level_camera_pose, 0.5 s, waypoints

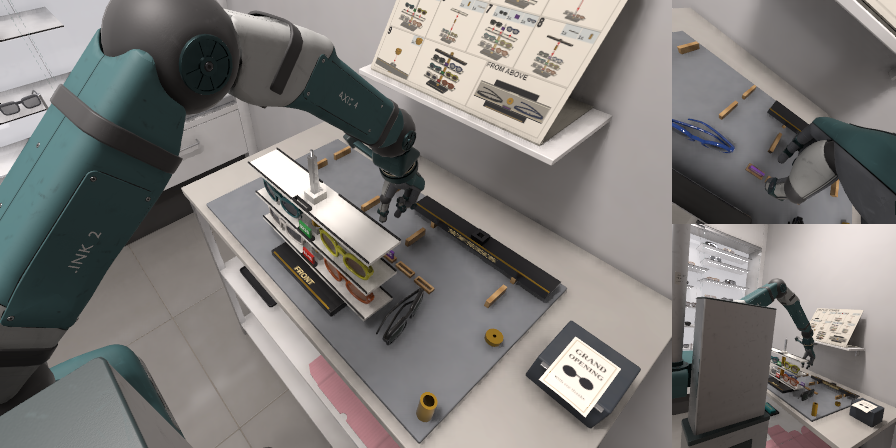R 94 558 572, -28 96 -10, 78 28 55, 14, tips 15 26 124, 16 67 126, 6 44 75. Base. Camera 712, -2 71 70, 100 3 0
R524640393472596490578528555014t500500500i500500500m500500500 B500500500

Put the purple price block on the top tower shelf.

R526658392471594482573534559003t500509499i500489498m500499499
